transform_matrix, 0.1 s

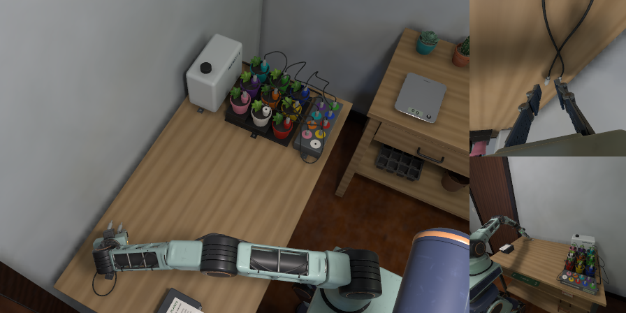R 760 138 71, 38 -41 -83, 75 66 2, 33. Base. Camera 179 416 1511, 22 -44 -87, -89 -46 0
matrix: -0.540 0.750 0.382 0.760 0.631 0.661 -0.405 0.138 -0.557 0.022 -0.830 0.071; gripper: 0.033
base: 0.000 0.000 0.000

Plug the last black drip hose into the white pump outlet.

matrix: -0.573 0.720 0.392 0.763 0.602 0.694 -0.395 0.136 -0.556 0.010 -0.831 0.061
